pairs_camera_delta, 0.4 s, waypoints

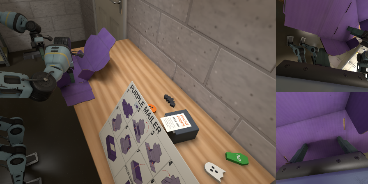R -406 -99 1062, -6 74 67, 48 61 -63, 100. L -613 -219 1148, 30 95 3, 54 -14 -83, 0. Base. Camera 677, 6 -74 -67

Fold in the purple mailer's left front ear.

R: position x=-1 y=+5 z=+6 rotation rx=-0.1 ry=+0.0 rz=+0.0 grip=+1 | L: position x=+69 y=-16 z=+2 rotation rx=+0.0 ry=+0.0 rz=+0.0 | base forward=+0 left=+0 turn_left=+0.0
